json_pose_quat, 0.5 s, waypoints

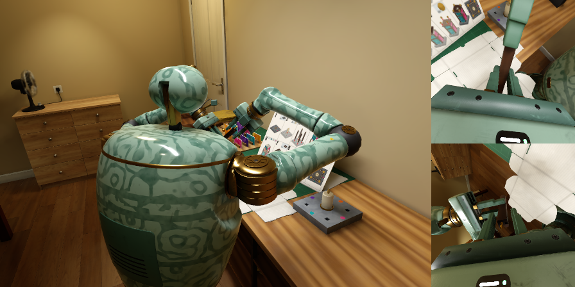R 450 1 284, -1 73 -69, -1 -69 -73, 34. L 446 52 241, -1 -69 -72, -100 0 2, 17. Base. Camera -456 -455 660, 79 47 -39, 49 -87 -6
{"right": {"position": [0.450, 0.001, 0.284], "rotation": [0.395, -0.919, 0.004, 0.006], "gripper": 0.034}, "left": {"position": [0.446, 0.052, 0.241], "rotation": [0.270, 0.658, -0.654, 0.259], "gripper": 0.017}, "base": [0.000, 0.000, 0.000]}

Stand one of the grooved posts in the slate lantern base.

{"right": {"position": [0.450, 0.000, 0.284], "rotation": [0.396, -0.918, 0.005, 0.005], "gripper": 0.000}, "left": {"gripper": 0.000}}
